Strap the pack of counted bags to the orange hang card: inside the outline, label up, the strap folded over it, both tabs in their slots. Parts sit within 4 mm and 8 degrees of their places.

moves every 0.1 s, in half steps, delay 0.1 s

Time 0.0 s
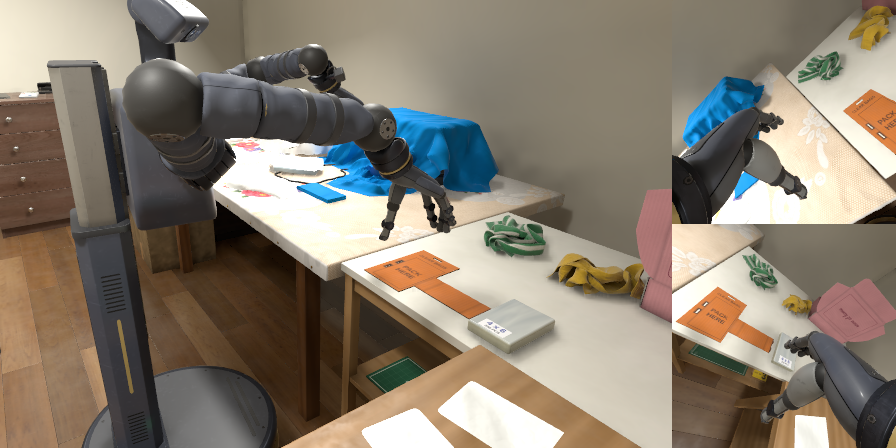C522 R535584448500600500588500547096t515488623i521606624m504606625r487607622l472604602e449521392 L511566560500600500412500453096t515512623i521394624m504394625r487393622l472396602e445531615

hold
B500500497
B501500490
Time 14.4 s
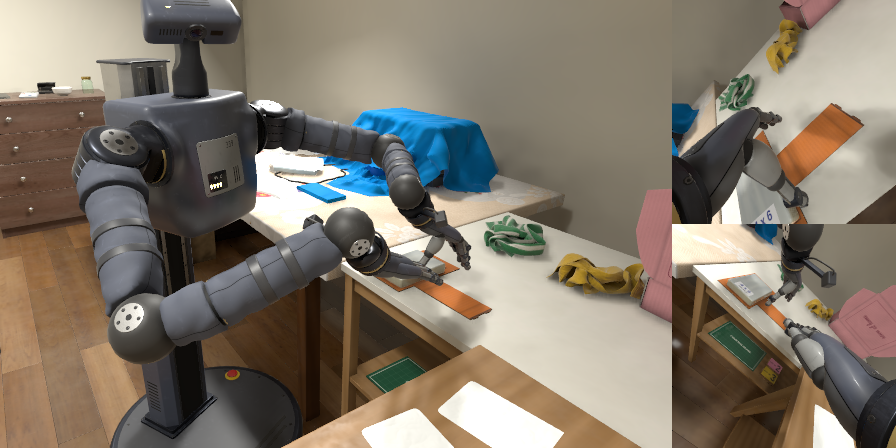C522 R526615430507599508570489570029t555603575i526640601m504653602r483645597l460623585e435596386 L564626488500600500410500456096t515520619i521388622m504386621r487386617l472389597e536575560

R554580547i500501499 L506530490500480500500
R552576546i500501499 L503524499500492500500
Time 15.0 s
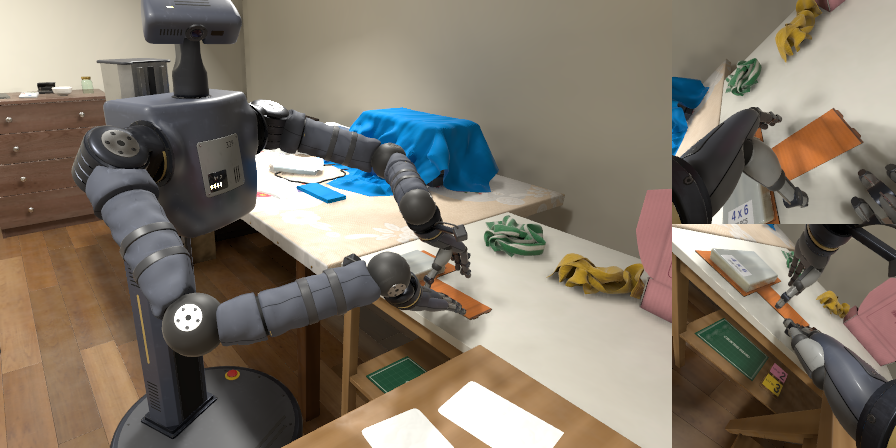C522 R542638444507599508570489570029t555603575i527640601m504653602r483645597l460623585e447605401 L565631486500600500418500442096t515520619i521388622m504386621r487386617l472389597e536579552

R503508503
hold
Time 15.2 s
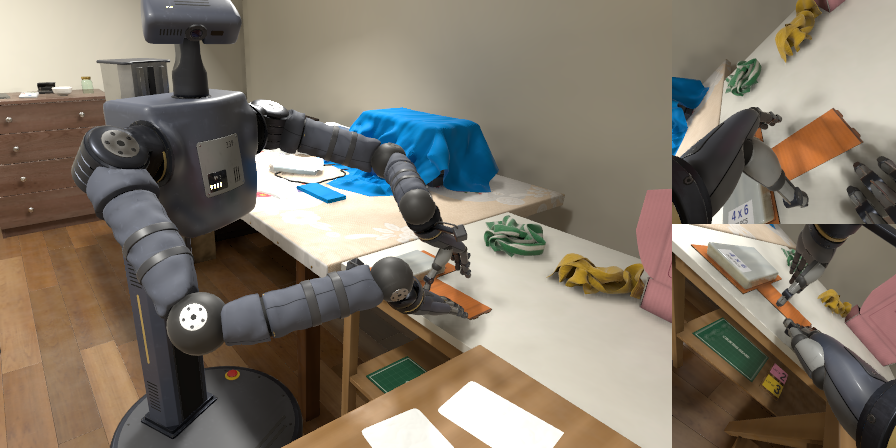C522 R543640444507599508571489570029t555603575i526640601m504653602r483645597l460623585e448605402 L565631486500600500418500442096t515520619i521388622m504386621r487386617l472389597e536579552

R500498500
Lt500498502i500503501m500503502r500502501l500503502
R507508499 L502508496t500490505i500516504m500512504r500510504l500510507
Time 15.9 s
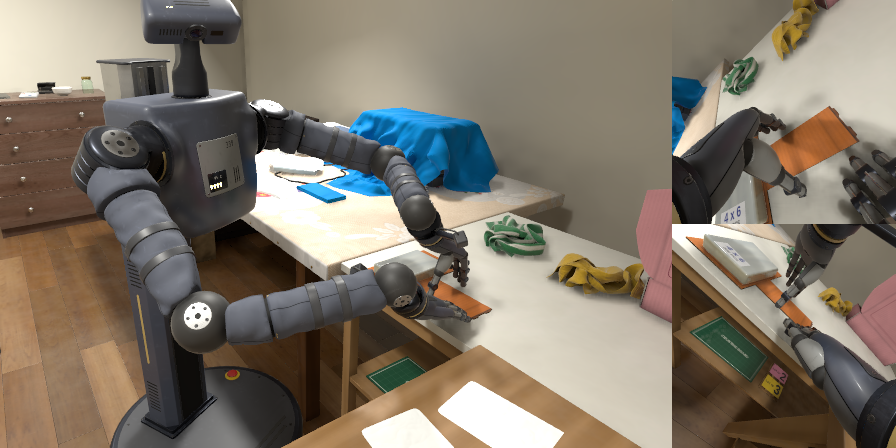C522 R545643444508599508571489570029t555603575i526641601m504653602r483645597l460623585e450606404 L566635485500600500418500443090t515508624i521407626m504399625r487397621l472399604e535581550

R497500501 L498516499t500498500i500501500m500505500r500505500l500503501
L500510500t500495500i500501500m500503500r500505500l500503501
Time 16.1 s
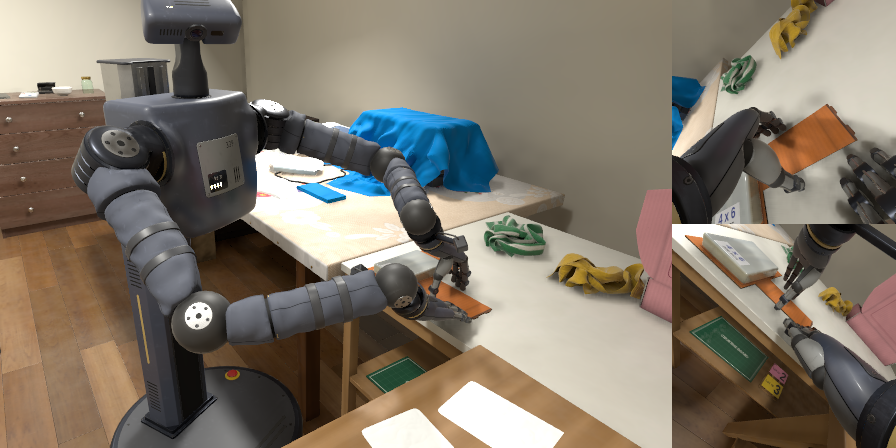C522 R545643444508599508571489570029t555603575i526641601m504653602r483645597l460623585e450606404 L566637485500600500418500443080t515503624i521408625m504406625r487404622l472404607e535582550

Lt500495501i500503500m500502501r500502500
Lt500488501i500506500m500504501
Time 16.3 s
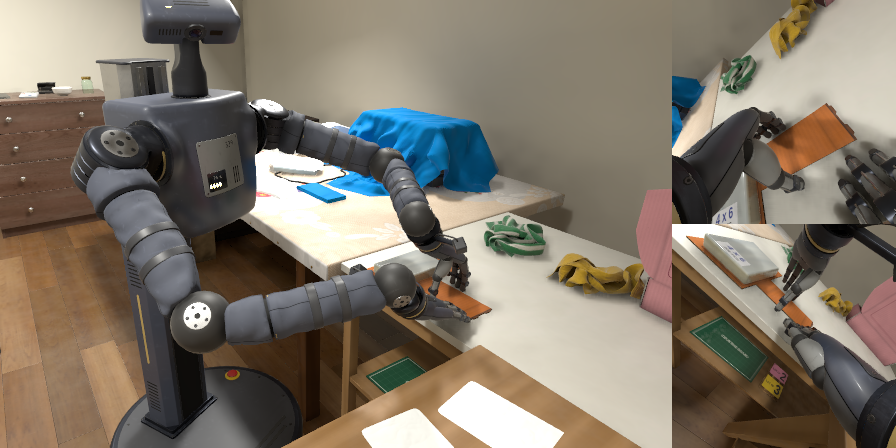C522 R544643445508599508571489570029t555603575i526641601m504653602r483645597l460623585e449606404 L566637485501600500418500443080t515502624i521408626m504406625r487406622l472406607e535582550

L500508500499502502500t501481500i500511500m500506500
Lt501479500i500510500m501507500
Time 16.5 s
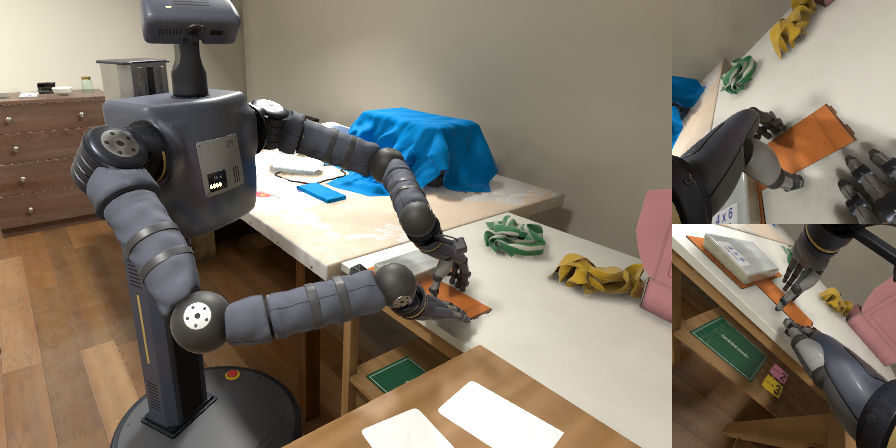C522 R545643445508599508571489570029t555603575i526641601m504653602r483645597l460623585e449606404 L566637485501600500418501442075t515499625i521410625m503406625r487408622l472407608e535582550

L499510502t501486500i500507500r500507500l500507502
Lt501495500i500504500m500504501r500511500l500510502
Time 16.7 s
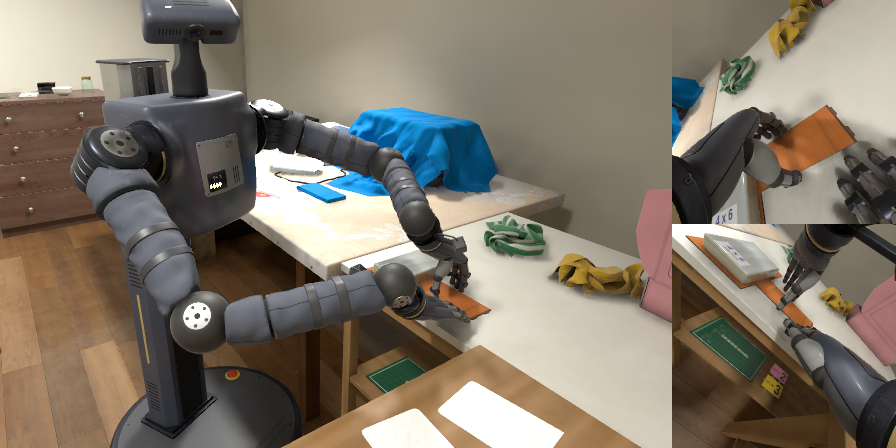C522 R544643445508599508571489570029t555603575i526641601m504653602r483645597l460623585e449606404 L566637484500600499418500443063t515492625i521415625m504411625r487408621l472407608e535582550

L500506504m500503500
L500502504e503492499
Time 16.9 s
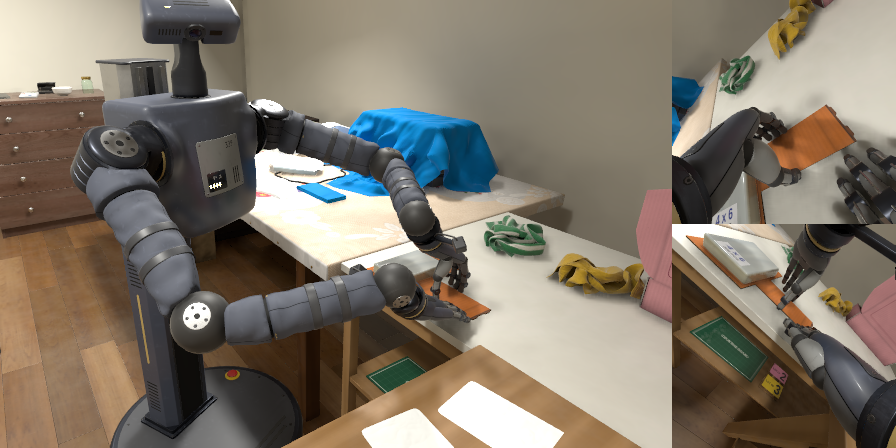C522 R544643445508599508571489570029t555603575i526641601m504653602r483645597l460623585e449606404 L566637484500600499418500443062t515491625i521415625m504413625r487415622l472413609e535582550

L501500503i500504500r500502500l500502500
Lt500495499i500505500m500502500
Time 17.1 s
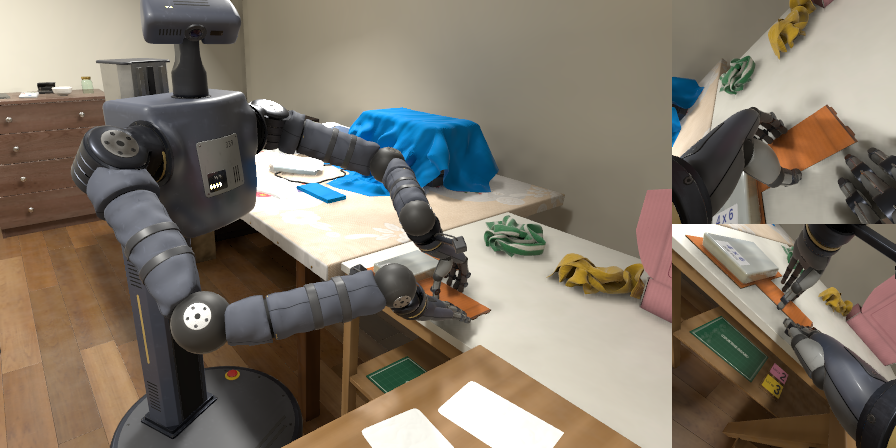C522 R545643444508599508571489570029t555603575i526641601m504653602r483645597l460623585e449606404 L566637484500600499418500443061t515491625i521415625m504414625r487419622l472417610e535581550

Lt500493499i500505500m500503500r500502500l500502500
Lt500492499i500506500m500505500r500504500l500503500
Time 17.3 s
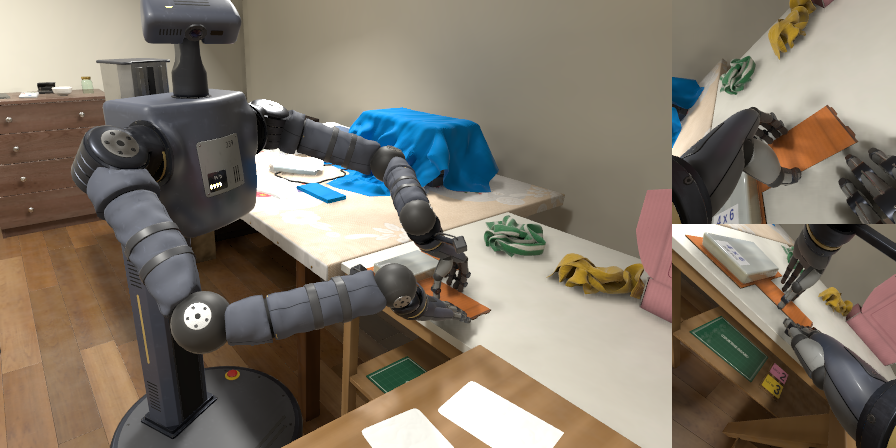C522 R545643444508599508571489570029t555603575i526641601m504653602r483645597l460623585e449606404 L566637484500600500418500443057t516489625i521418625m504415625r487420622l473418610e535581550

Lt500491499i500507499m500505500r500504500l500504500
Lt500490499i500507499m500505500r500503500
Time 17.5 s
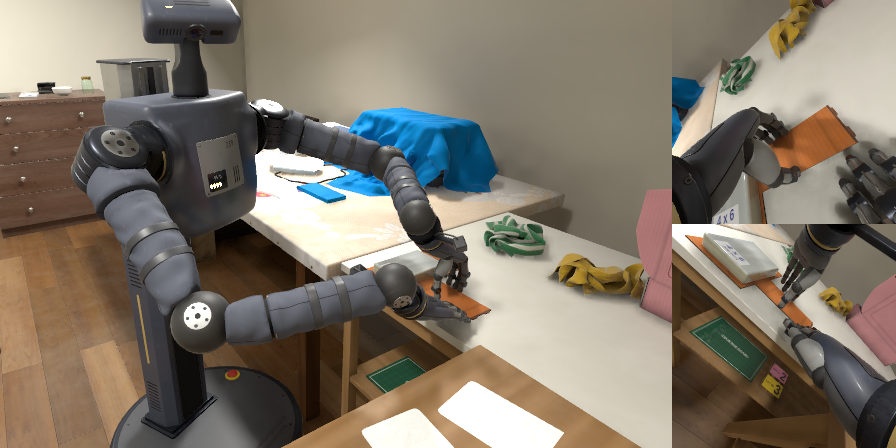C522 R545643444508599508571489570029t555603575i526641601m504653602r483645597l460623585e449606404 L566636485500600500418500443054t515487624i521419625m504416625r487421622l473419610e535581550

Lt500488499i500507499
Lt500487499i500508500m500505500
Lt501486498
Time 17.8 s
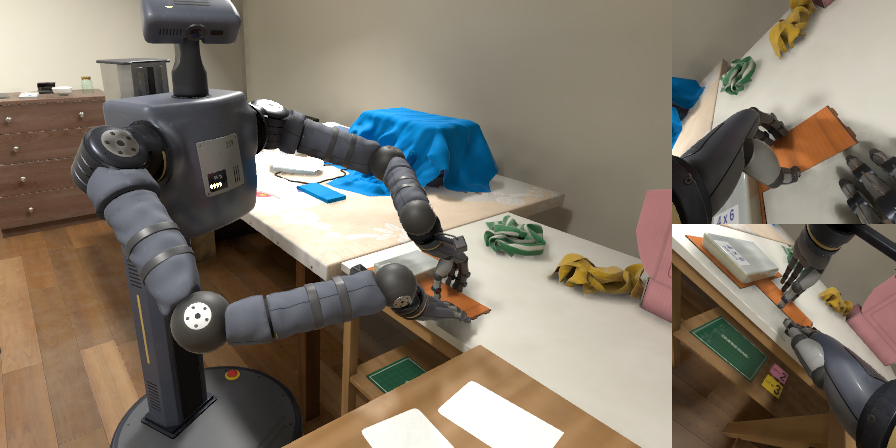C522 R545643445508599508571489570029t555603575i526641600m504653602r483645597l460623585e449606404 L566636485500600500418500443054t515488624i521420625m504417625r487424622l473422610e535581550

L497498501496500498500t501484498i500509499m500506499
L497492503492500494500
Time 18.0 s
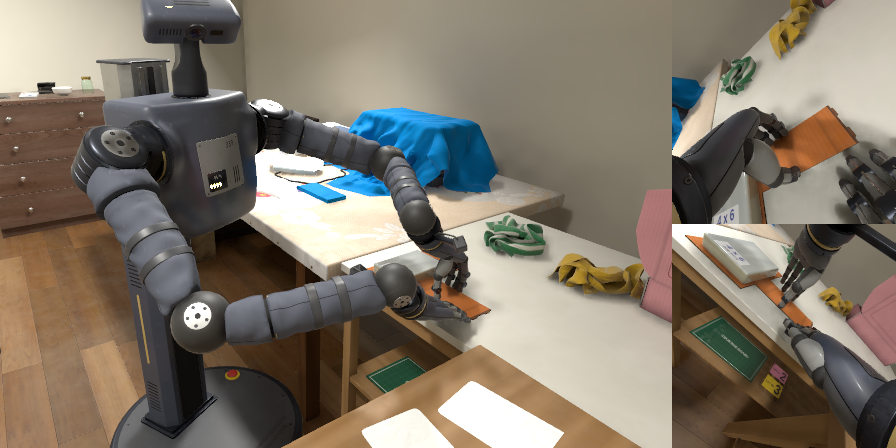C522 R545643444508599508571489570029t555603575i526641600m504653602r483645597l460623585e449606404 L566636485500600500418500443053t515487624i521420626m504417625r487424622l473422610e535581550

L494480508479500487500
L493474512469500481500
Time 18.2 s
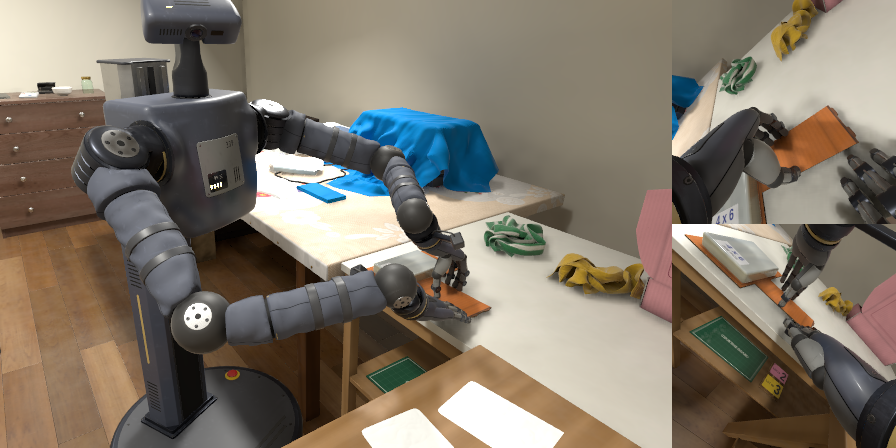C522 R545643444508599508571489570029t555603575i526641600m504653602r483645597l460623585e449606404 L566635485504600495418500443053t515487624i521420625m504417625r487424622l473422610e535581552

R500498500 L494480510477500484500
L497490503490500494500
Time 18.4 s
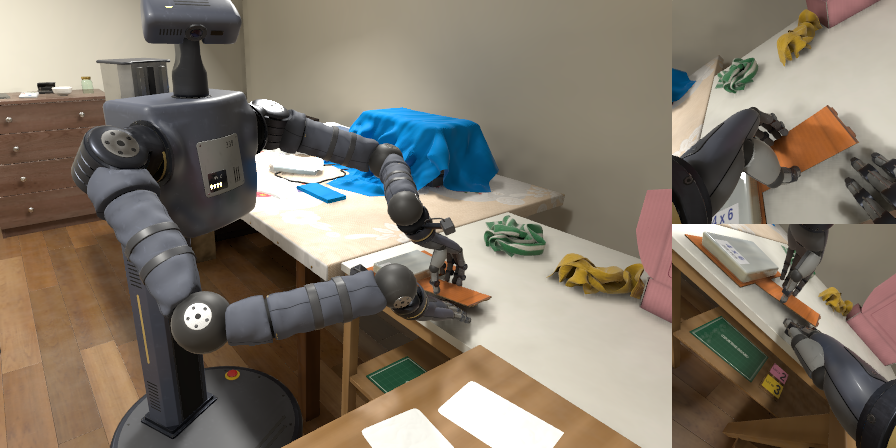C522 R545643445508599508571489570029t555603575i526641600m504653602r483645597l460623585e449606404 L565632486512598483418500443053t515487624i521420625m504417625r487424622l473422610e535581558

R508506506
R516514513
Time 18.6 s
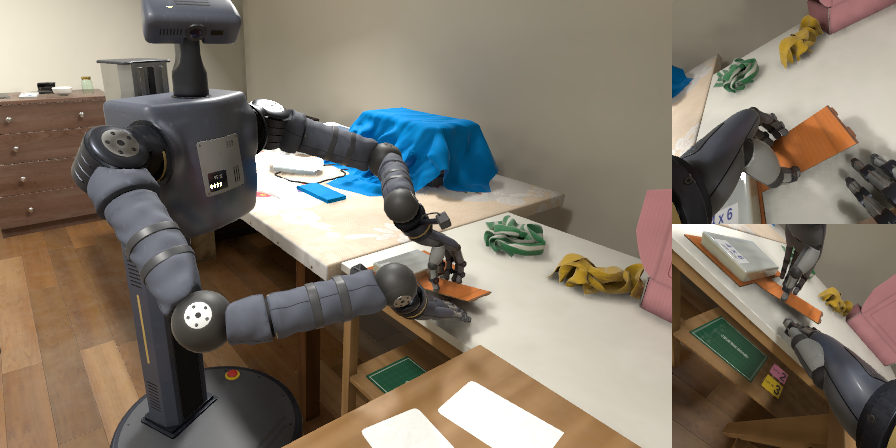C522 R545643445508599508571489570029t555603575i526641600m504653602r483645597l460623585e450606404 L565632486513597481418500443053t515487624i521420625m504417625r487424622l473422610e534581561

R523510523
R526504526
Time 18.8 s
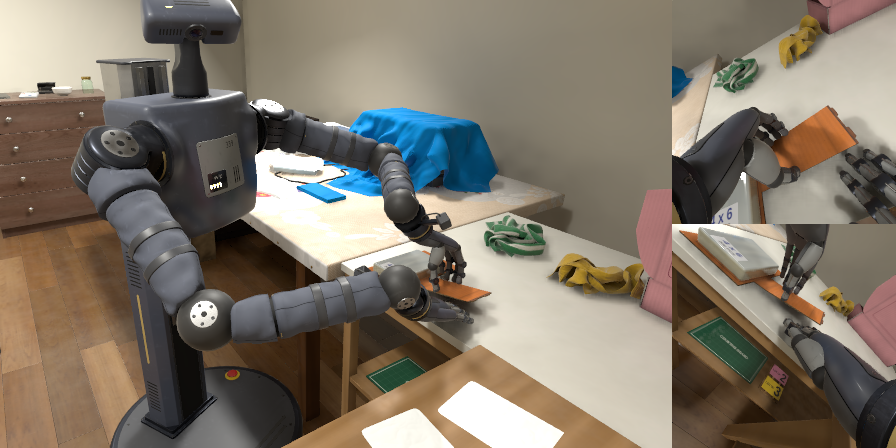C522 R547645446508599508571489570029t555603575i526641600m504653602r483645597l460623585e451606406 L565632486513597481418500443053t515487624i521420625m504417625r487424622l473422610e534581561

R524500525
R519500521 L500500500
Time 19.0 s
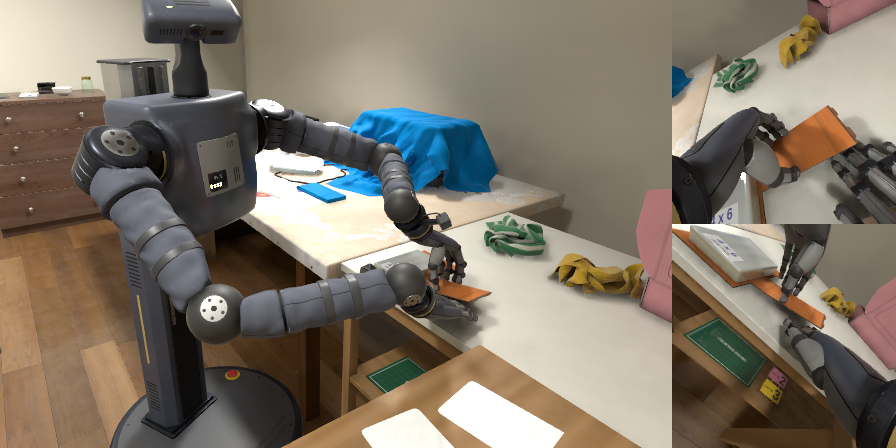C522 R550645449508599508571489570029t555603575i526641600m504653602r483645597l460623585e454605409 L565632486513597481418500443053t515487624i521420625m504417625r487424622l473422610e534581560

R512500512
hold
